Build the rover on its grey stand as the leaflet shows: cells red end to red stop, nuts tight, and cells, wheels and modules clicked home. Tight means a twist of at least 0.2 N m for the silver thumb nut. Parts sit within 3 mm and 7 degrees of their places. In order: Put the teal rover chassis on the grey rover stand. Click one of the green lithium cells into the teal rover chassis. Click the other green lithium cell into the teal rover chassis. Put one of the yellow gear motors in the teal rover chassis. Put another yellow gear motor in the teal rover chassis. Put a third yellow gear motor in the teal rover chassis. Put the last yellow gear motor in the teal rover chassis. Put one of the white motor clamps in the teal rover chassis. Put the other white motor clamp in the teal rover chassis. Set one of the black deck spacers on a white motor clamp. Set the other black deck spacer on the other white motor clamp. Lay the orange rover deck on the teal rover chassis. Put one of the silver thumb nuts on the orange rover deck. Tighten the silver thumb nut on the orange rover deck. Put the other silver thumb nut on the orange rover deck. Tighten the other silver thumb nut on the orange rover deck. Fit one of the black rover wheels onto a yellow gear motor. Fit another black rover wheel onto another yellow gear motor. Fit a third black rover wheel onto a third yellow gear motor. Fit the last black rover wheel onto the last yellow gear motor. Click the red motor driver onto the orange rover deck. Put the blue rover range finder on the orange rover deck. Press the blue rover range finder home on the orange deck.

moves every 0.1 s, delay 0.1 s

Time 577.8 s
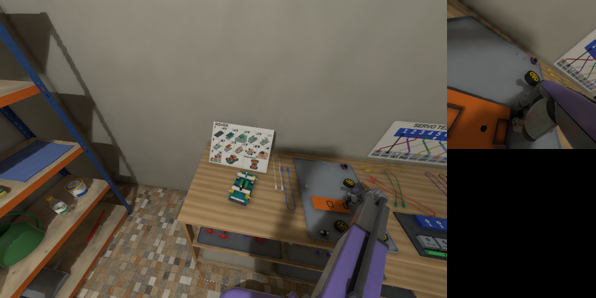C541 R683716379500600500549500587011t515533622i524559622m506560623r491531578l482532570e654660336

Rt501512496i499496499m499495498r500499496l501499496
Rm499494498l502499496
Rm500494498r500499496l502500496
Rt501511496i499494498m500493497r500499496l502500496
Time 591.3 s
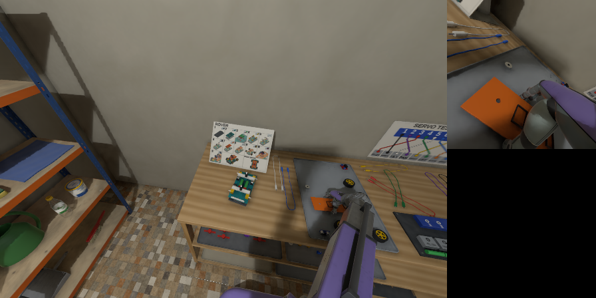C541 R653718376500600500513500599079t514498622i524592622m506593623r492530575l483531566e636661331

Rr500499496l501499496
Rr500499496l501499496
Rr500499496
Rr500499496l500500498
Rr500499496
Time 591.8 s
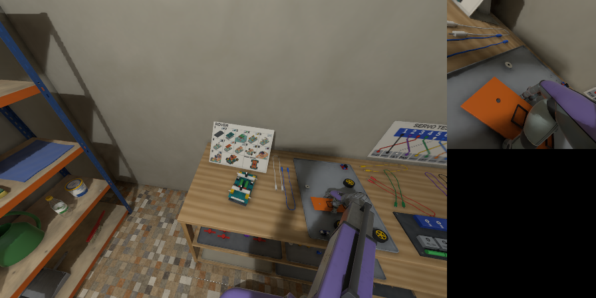C541 R653718376500600500513500599079t515498622i524592622m506593623r492528568l484530559e636661331

hold
R499500500r500500497l500501499
hold
hold
Rr500501498l501501499
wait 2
R491490502500504500500r499500498
R479480505500509500500
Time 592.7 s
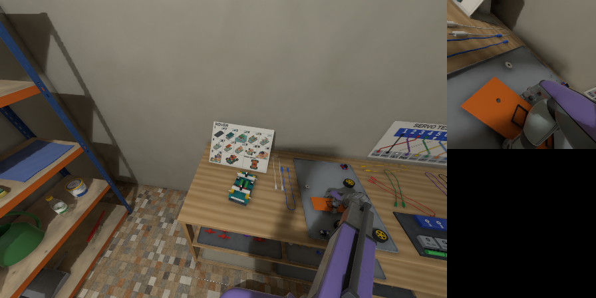C541 R653718376500600500513500599079t515498622i524592622m506593623r492529565l483531557e634660331

R462476509500516500500
R447479512500522500500
R439482514500525500500
R438482514500525500500
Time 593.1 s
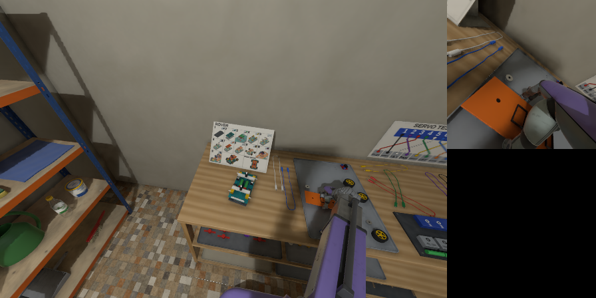C541 R636710380500600499537501593079t515498622i524592622m506593623r492528564l483531556e611652334

R437482515500526500500
R438482515501526500500
R438483514501526500500
R438482514500527501500
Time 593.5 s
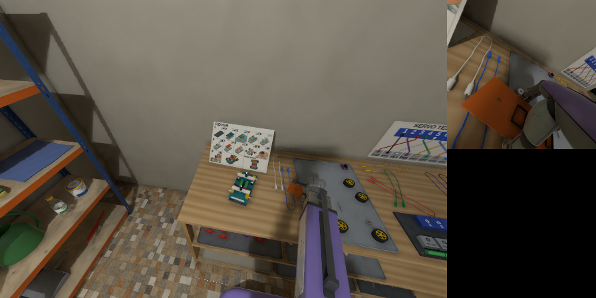C541 R611703386500600500567500574079t515499622i524592622m506593623r492528564l483531556e582647341

R439482514500527501500
R439482515500526500500
R439483515500526500500
R437483515499526501500
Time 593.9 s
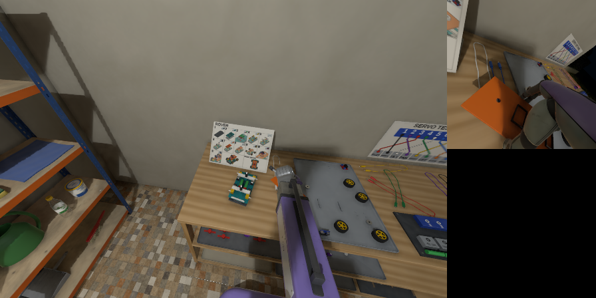C541 R586695392500600501589499545079t515499622i524592622m506593623r492528564l483531556e556641353

R439483514499526501500
R439483514499526501500
R438485515500527501500
R438487515499527502500
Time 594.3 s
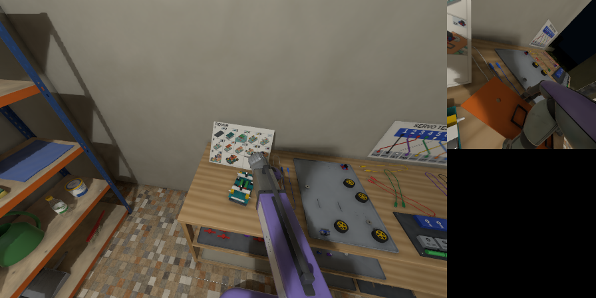C541 R561689398501600501600499509079t515499622i524592622m506593623r492528564l483531556e532636368

R441490514499527502500
R447494513499525501500
R458502510499521501500
R470508507499517502500
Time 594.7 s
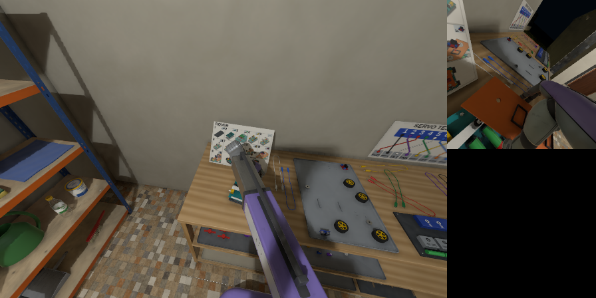C541 R538685404502600501596499474079t515499622i524592622m506593623r492528564l483531556e513634384

R484512503499512502500
R494513501499507502500
R500509500
hold
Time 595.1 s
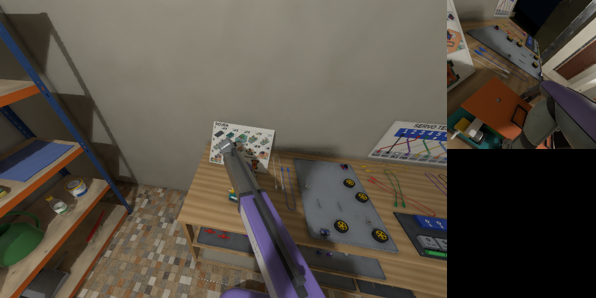C541 R531690405500600501591500460079t515499622i524592622m506593623r492528564l483531556e511638388

hold
R501498499500500500500
hold
R501499499
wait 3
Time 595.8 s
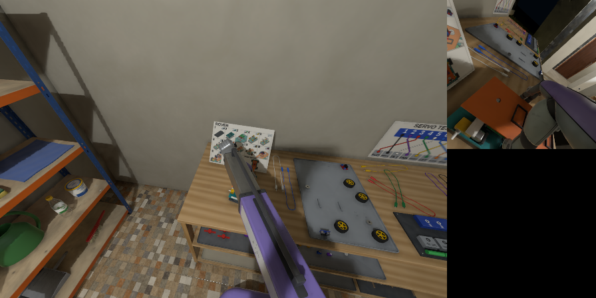C541 R532691405500600500591500459079t515499622i524592622m506593623r492528564l483531556e511638388

hold
hold
R501498499
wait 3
R502500498
R503502498t502518500i498488501l500500501
R503503498
R502504499499500501500
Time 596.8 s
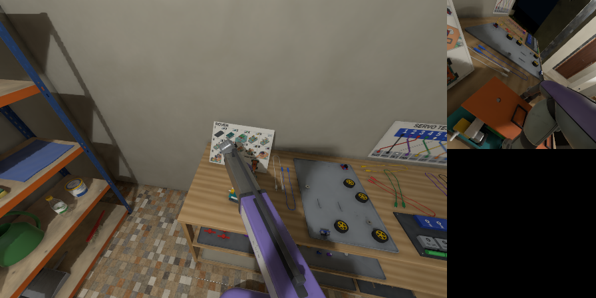C541 R532692405500600500591500459079t516499622i523593622m506593623r492528564l483531557e511639388

R502503499
R501502499
R501502499
R501503499
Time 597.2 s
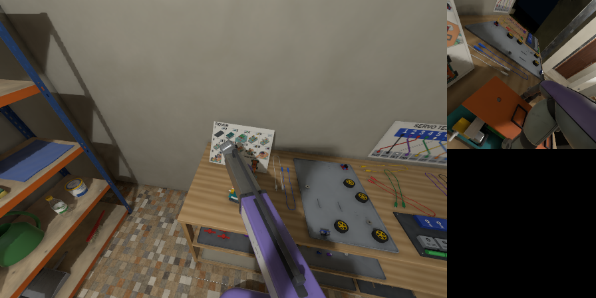C541 R532693405499600499591500459079t516499622i523593622m506593623r492528564l483531557e512640389

R501504499t500518500m501494500
R501505499
R501505499
R501505499
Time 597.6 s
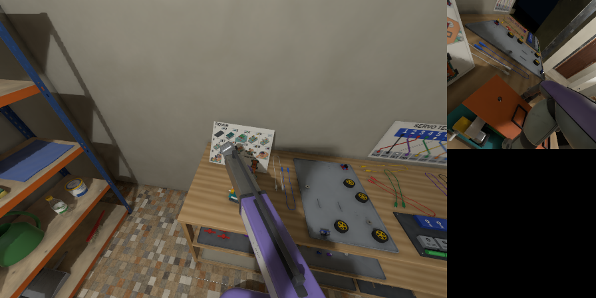C541 R532696405499600499591500459079t516499622i523593622m507593623r492528564l483531557e512642389

R500505499
R500505499
R501505499
R501502499t499514500i500486501m499493500
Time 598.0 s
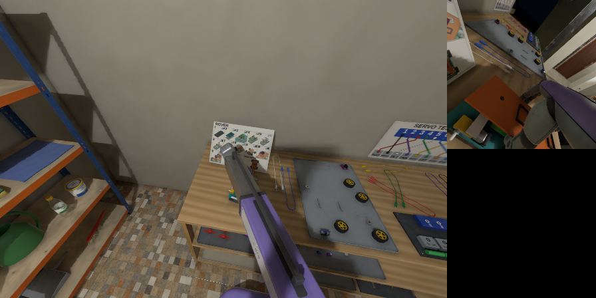C541 R532698405499600499591500459070t516506622i523590622m507591623r492528564l483531557e512644389

R501501499t499511500
Rt499509500i500488501m500495500
Rt500508500i499489501m500497500
Rt500505501i499491501m500499500
Rt500503501m499500500r500501499l501500502
Rt500502501i500492501r500501501l501500504
R500498499t500504500r500501503l501500505
R500496499t500506500m500498500
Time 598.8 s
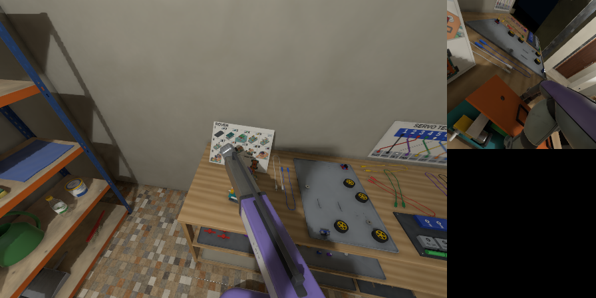C541 R532698405499600499591500459073t515503622i524590623m506591623r492529566l483531558e512644389

R500494499t500510500i499490501m500497500r500500499l501500502
R501492499t500511500i499489500m500495499r500500496l501500499
R501492499l501500498
R501492499t502509500i499490500m500497499r500500496
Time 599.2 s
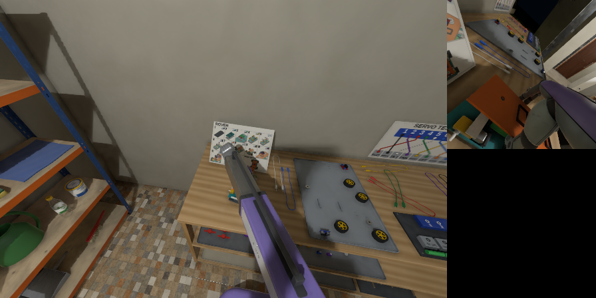C541 R532696405499600499591500460070t514505622i524589623m506590623r492529567l483531559e512643389

R501493499t502506501i499492501m500499500
R501493499t502503501m500500501
R501492499t501502501i499492501r499500501l500500503
R501492499t501502500i499493500r499500503l500500505
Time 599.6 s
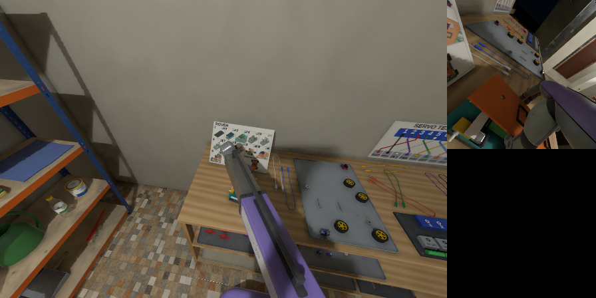C541 R532694405499600499591500460072t515504622i524589623m506591623r492529565l483531558e512640389

R501495499499500499500t501504500r499501504l500500505
R500500500496500496500t501508500i499492500m500499499r500501501
R500504500494500494500t501506500i499492501r500500498l501500501
R500505500493500494500t501504500r500500498
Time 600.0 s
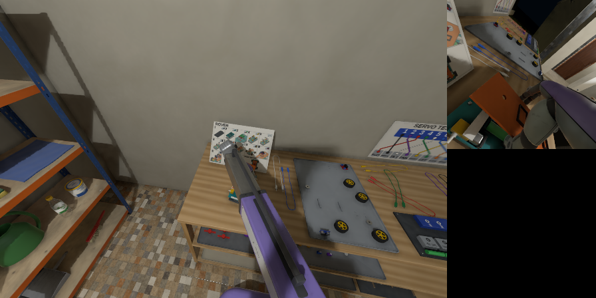C541 R532693405503600496591496460071t515504622i524589622m506591623r492530570l482531562e510642391

R500505500493501494500t500502500i500493501m500501500r500500499l501500501
R500506501492501494500t500501500r500500501l501501503
R501507501492500493500r500500502l500501504
R501506500494499495500r500500502l500501504
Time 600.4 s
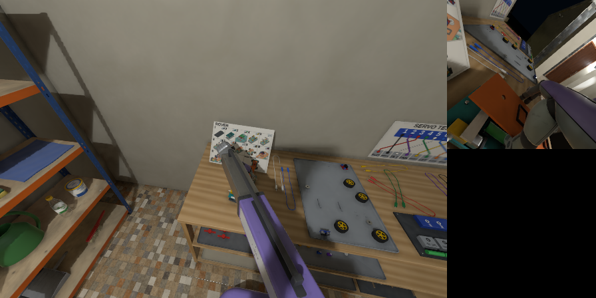C541 R532696405511598485590484460072t515504622i524590622m506591623r492530571l483531563e506648397

R501504499t500503500
R501503499499500499500t500504500i499492500m500499500r500500499l501500501
R501502499r500500498l501500499
R501501499r500500497
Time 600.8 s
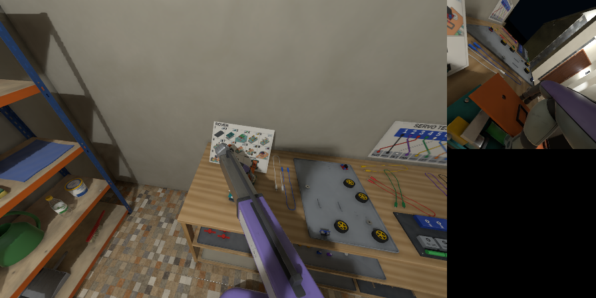C541 R533698405515597481590478461071t516504622i524589622m506591623r492530573l483531565e505651398

Rt500503500i499493501
Rt500502500m500501500r500500499l500500501
Rt499501500r499500500l500500502
R501499499500499500500i500493501r499500501l500500503
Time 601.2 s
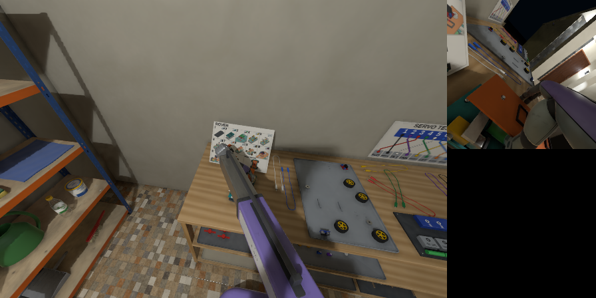C541 R533698405515597481590478461072t516504622i524589622m506591623r492530571l482531564e505651398

Rt499503500m500499500r500500501
Rt500506500i500492500m500498500r500500499l501500501
R501499499t500510500i499490500m500496500r500499496l501500497
Rl502500496
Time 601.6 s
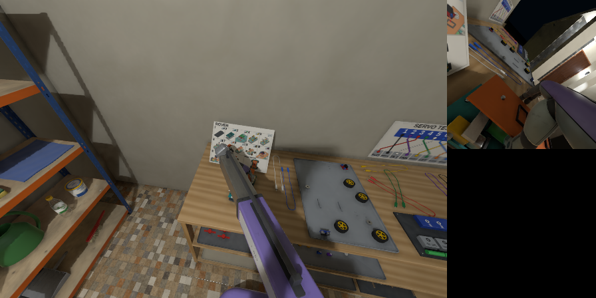C541 R533698405516597481590478462071t516504622i524589622m506591623r492530573l482531565e505651398

Rt499506501i500492501m500499500r500499496l502500496
Rt499504501m500501500r500500496l501500498
Rt499502500i500493501r500500497l501500500
R501497499m500501500r500501500l500500503
R502495499r500501502l500500504
R502493499t500504500
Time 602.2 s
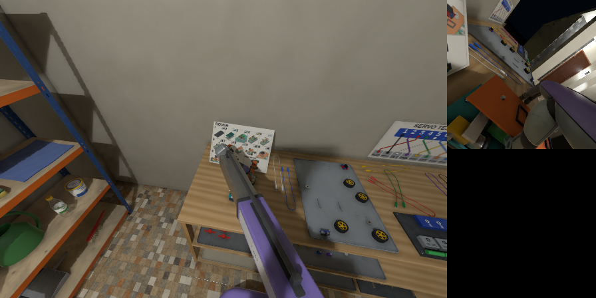C541 R533698405516597481590478462072t515503622i524589623m506591623r492530569l483531562e505650398

R502493499501499501500t500506500i499492500m500499500
R501495499m500498500r499500497l501500499
R501497499t500506500i500493500m500497500
Rt500498500i500508500m500499500r499502505l500501505
